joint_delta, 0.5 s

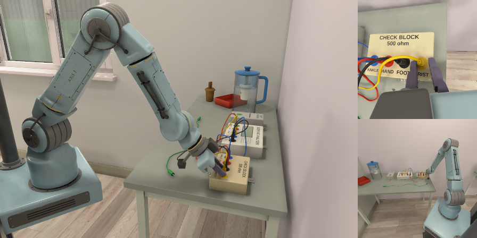R joints 56 34 19 123 20 -24 -15, 481 -359 843, 56 -42 -71, -61 -79 -2, 21. Torso joints 426. Base. Camera -16 -880 1268, 51 78 -35, 84 -55 0

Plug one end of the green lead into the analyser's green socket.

R505467502524487520492500 B500500500
